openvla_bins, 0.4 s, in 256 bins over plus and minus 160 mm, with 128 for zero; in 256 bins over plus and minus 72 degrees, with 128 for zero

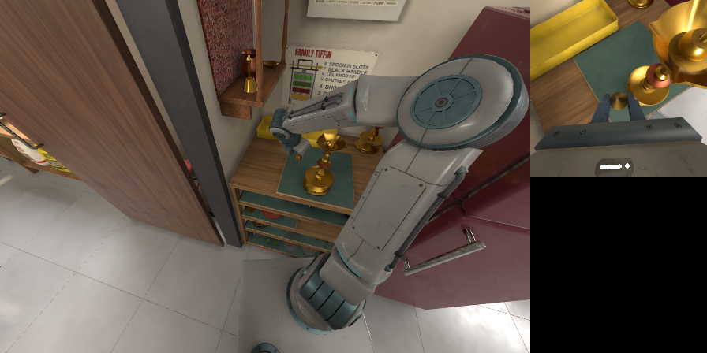R 140 -98 710, 39 24 89, 71 53 -46, 29. Base. Camera 671, 0 -65 -76

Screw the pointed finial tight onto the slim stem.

141 69 82 130 110 108 45 128 128 128
